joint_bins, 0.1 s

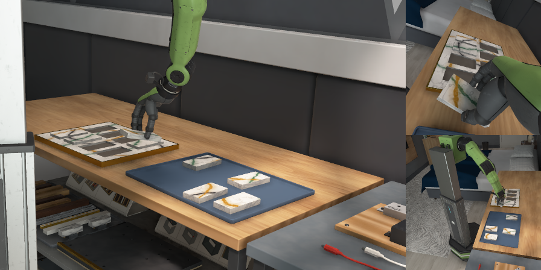R joints -65 63 88 22 58, 134 -429 101, -5 21 -98, 97 23 -1, 49, tips 15 15 124, 23 79 125, 5 79 125, -10 43 56. Torso joints 902. Base. Camera -1373 -98 518, 91 -31 -26, -31 -95 5

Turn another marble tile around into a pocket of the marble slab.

128 128 128 128 128 92 128 128 128 128 128 128 128 128 128 128 128 128 128 126 128 139
